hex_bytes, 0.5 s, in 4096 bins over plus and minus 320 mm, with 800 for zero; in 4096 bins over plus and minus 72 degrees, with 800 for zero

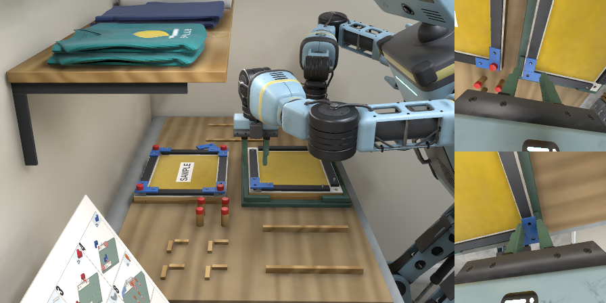R 254 562 1456, -1 100 0, 5 0 100, 25. L 68 537 1213, 0 100 1, 100 0 -2, 40. Base. Camera 655, 0 39 92, 100 1 0

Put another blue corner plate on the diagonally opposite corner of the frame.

7EF7DA8347FC8017D9FEE800800800800800800A37800800800
